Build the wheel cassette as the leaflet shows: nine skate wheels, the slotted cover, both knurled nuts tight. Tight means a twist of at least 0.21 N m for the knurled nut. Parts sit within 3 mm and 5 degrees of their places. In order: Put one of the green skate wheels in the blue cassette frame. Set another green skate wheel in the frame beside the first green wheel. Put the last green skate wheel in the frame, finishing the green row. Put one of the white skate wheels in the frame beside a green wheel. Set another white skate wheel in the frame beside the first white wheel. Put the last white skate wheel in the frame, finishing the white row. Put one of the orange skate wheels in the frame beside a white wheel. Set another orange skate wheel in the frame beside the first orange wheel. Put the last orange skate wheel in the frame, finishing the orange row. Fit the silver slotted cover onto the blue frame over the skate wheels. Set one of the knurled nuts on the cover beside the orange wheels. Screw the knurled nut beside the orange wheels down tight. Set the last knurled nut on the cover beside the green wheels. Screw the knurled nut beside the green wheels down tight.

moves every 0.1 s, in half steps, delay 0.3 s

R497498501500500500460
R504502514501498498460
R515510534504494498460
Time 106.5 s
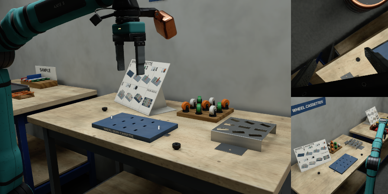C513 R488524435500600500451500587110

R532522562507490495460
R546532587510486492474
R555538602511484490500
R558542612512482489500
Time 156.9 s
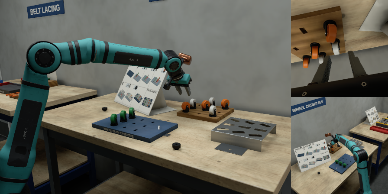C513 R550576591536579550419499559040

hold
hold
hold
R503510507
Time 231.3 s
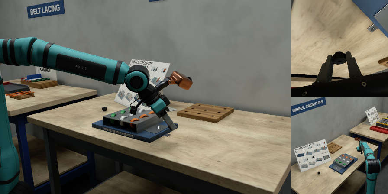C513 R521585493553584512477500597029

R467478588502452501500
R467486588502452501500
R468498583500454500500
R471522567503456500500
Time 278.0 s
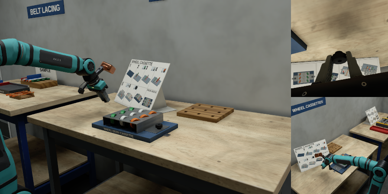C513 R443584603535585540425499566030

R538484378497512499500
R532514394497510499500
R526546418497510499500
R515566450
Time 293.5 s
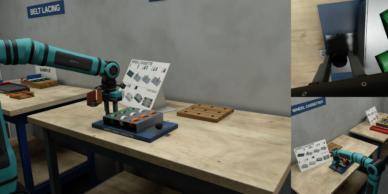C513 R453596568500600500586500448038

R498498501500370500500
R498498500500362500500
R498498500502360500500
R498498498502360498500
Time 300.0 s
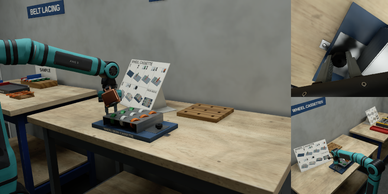C513 R453597568500600500600500495029

R499498498501522502510
R499498498500504500509
hold
hold
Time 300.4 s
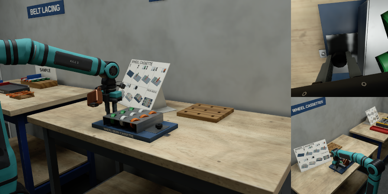C513 R453597568500600500586500448029

R497498499500478500500
R497498499500436500500
R499498498500394500500
R499498498500370500500
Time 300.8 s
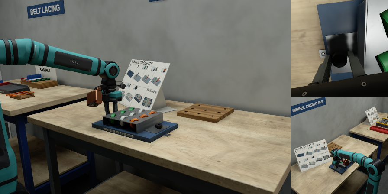C513 R453597568500600500586500448038

R500498498500362500500
R498498500500362500500
R498498500500362500500
R498498499500362500500
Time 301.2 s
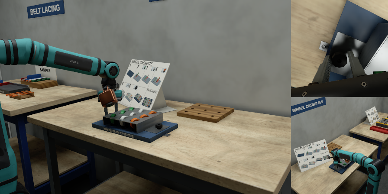C513 R453597568500600500600500506038

R498498499500362500500
R499498499501362499500
R499498498502362499500
R499498498502360499500
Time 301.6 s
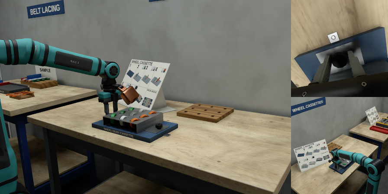C513 R453597568500600499563501577038

R500498498502360500500
R500498498500362500500
R499498498500362500500
R498496499500362500500
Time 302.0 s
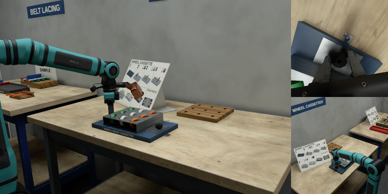C513 R453597568500600500486500599038

R498498499502362501500
R499498498501362502500
R499498498501362502500
R499498498500362500500
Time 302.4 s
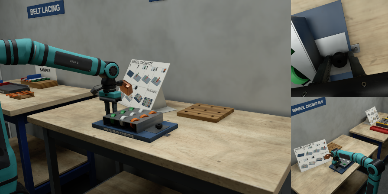C513 R453597568501600499417501556038

R498498498500362500500
R498498500500362500500
R498498499499362502500
R500498500499362502500
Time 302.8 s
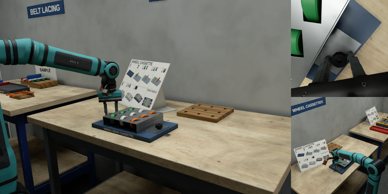C513 R453597568500600500403500477038

R499498499499362501500
R499498498500362500500
R499498498500368500500
R500498498500384500500
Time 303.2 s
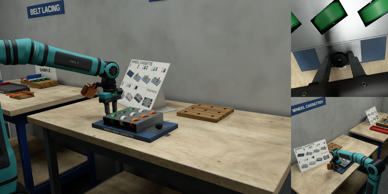C513 R453597568500600500451500413038

R500498498500412500500
R498498500500448500500
hold
hold
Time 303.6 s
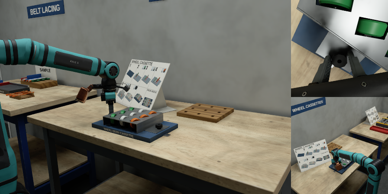C513 R453597568500600500524500403038

hold
R499498497500502500489
hold
hold
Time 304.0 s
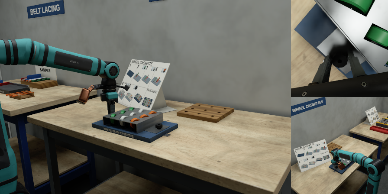C513 R453597568500600500539500408038

hold
R498498499500504500495
R498498499500542500500
R498498499500586500500
R498498499500622500500
R498498500500634500500
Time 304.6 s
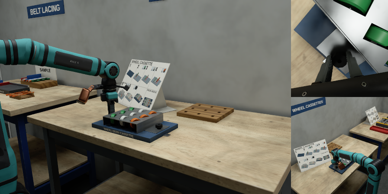C513 R453597568500600500538500408030

R498498498500638500500
R500498498500638500500
R499498498500638500500
R499498498500638500500
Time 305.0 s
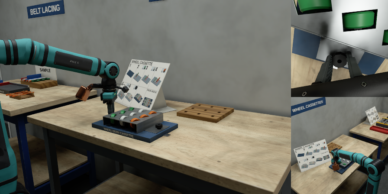C513 R453597568500600500480500402030

R499498499500640500500
R498498499501640498500
R498498499501638498500
R498498500500638498500
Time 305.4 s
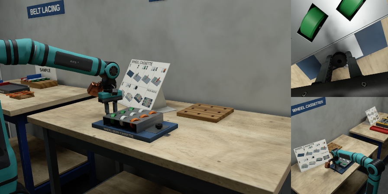C513 R453597568500600500414500449030

R498498498500638500500
R499498498500638500500
R499498498500638500500
R499498498499638498500
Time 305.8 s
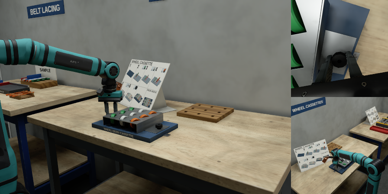C513 R453597568500600500404500529030

R498498499498638499500
R498498499498638499500
R498498500498638500500
R498498498498638500500
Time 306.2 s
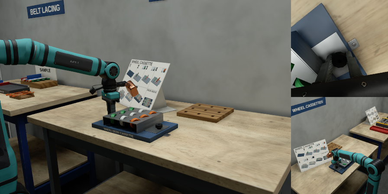C513 R453597568500600500456500590030

R498498498498640500500
R499498498500640500500
R499498498500638500500
R499498499500638500500
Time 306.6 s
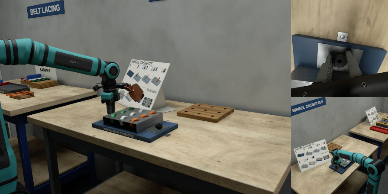C513 R453597568500600500537500593030

R498498499499638502500
R498498499499638502500
R498498500500624502500
R498498498500606500500
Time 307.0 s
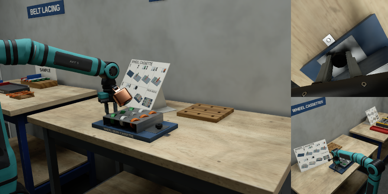C513 R453597568500600500593500536030

R498498499500570500500
R497498499500536500510
R499498498500510500508
hold
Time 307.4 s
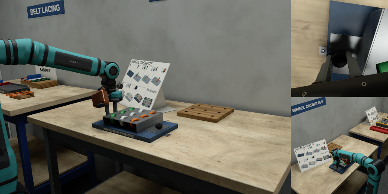C513 R453597568500600500592500462030

hold
R499498498500494500500
R497498499500458500500
R497498499500414500500
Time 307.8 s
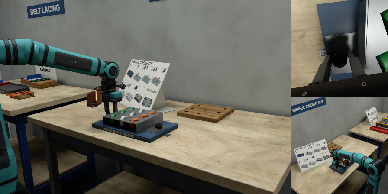C513 R453597568500600500585500448038

R498498501500378500500
R499498498500364500500
R500498498500362500500
R498498498500362500500
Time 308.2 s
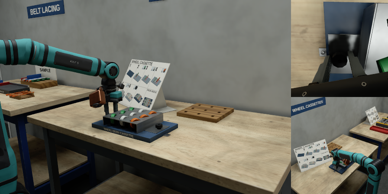C513 R453597568500600500594500466038

R498498499500362500500
R498498499501362498500
R498496499501362498500
R499496498502362499500
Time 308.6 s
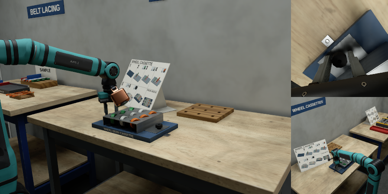C513 R453597568500600500589500545038

R499498498500362500500
R499498498500362500500
R500498498500362500500
R498498500502360500500
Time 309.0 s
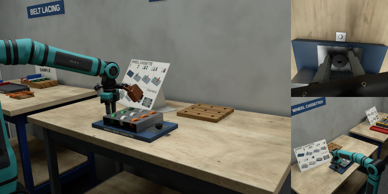C513 R453597568500600500527500596038

R498498499502360501500
R498498499502362501500
R499498499500362500500
R499498498500362500500
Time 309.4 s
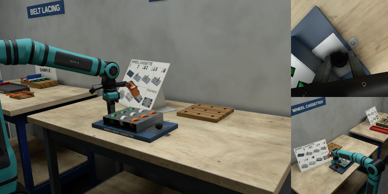C513 R453597568500600499447501585038

R499498498500362500500
R500498498500362502500
R500498498500362502500
R498498500500362502500
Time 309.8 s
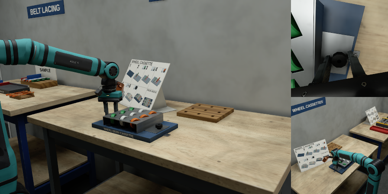C513 R453597568501600500402501518038

R498498499500362500500
R498498499500362500500
R499498498500362500500
R499498498498364501500
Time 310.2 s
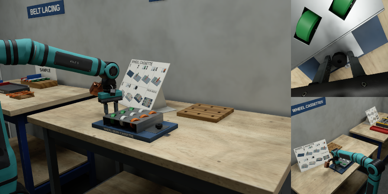C513 R453597568500600500420500440038

R499498498498376501500
R500498498500394500500
R498498500500430500500
R498498500
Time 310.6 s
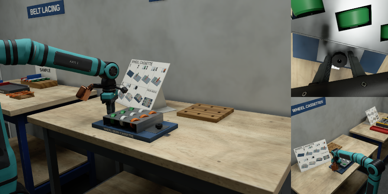C513 R453597568500600500490500401038

hold
hold
R499498497500500500500
hold
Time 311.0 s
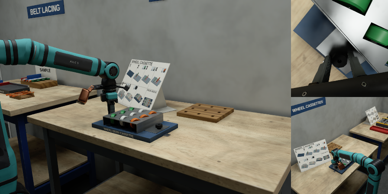C513 R453597568500600500538500408038

hold
R498496499500500500487
hold
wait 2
R498498499500506500500
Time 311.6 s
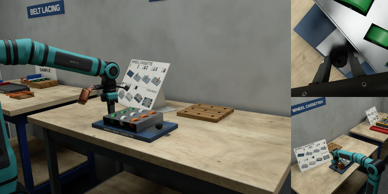C513 R453597568500600500539500408032

R498498499500538500492
R498498499500580500500
R500498500500614500500
R500498500500626500500
R500498498500628500500
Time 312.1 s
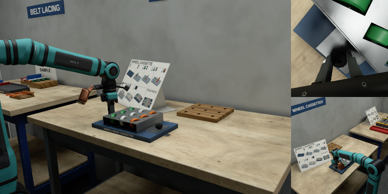C513 R453597568500600500534500406031

R500498498500628500500
R499498498500628500500
R499498498500628500500
R499498499500628500500
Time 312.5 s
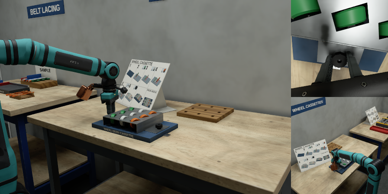C513 R453597568500600500465500406031

R498498499500628500500
R498498499500628500500
R499498498500628500500
R498498498500630500500
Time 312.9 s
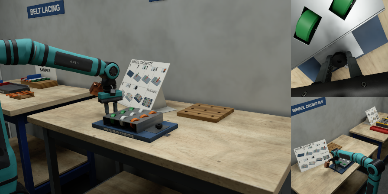C513 R453597568500600500410500457031

R498498498500630500500
R499498498500628500500
R499498498500628500500
R499498498500628500500
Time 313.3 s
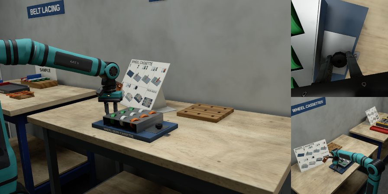C513 R453597568500600500405500532031

R498498499500628500500
R498498499500616500500
R498498499500600500500
R498498500500578500500
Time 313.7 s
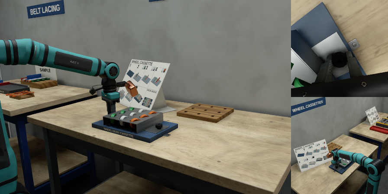C513 R453597568500600500454500589031

R498498498500560500500
R498498498500550500500
R498498499500546500500
R497498499500546500500
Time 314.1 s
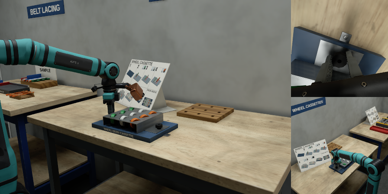C513 R453597568500600500515500599031

R497498499500546500500
R497498499500546500500
R497498499500546500500
R497498499500546500500
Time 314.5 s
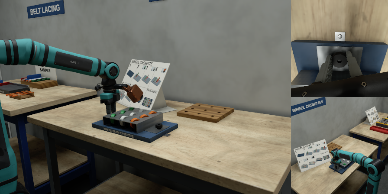C513 R453597568500600500543500590031

R497498500500546500500
R499498499500546500500
R499498499500546500500
R498498499500546500500
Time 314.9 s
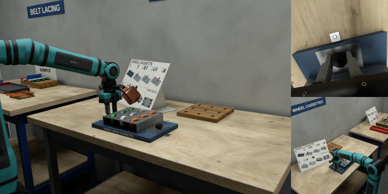C513 R453597568500600500566500575031

R498498499500546500500
R498498499500544500500
R498498499500546500500
R498498499500546500500
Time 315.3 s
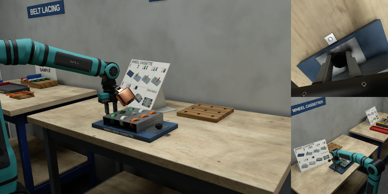C513 R453597568500600500584500554029

R499498497500546500500
R498498499500496500500
R499498498500482500500
hold
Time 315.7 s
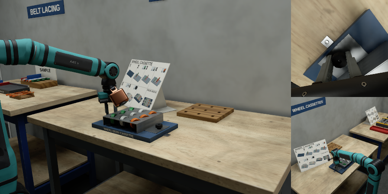C513 R453597568500600500595500530029

hold
hold
R498498499500498500510
R498498499500498500509
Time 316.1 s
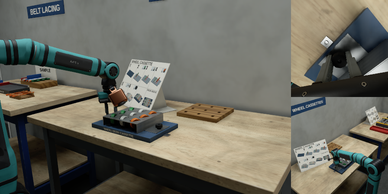C513 R453597568500600500595500530029

hold
hold
hold
hold
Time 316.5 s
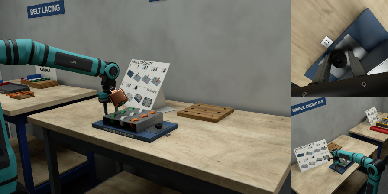C513 R453597568500600500595500531038

R499476497
R499450497501500498540
R495418496506500494540
R490400491510500489540
R475390479513500485540
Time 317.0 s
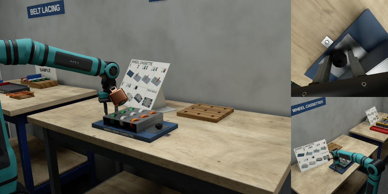C513 R453596568500600500595500531038

R462390467516500482526
R453400458516500482500
R449410455516500482500
R455428462513500485500
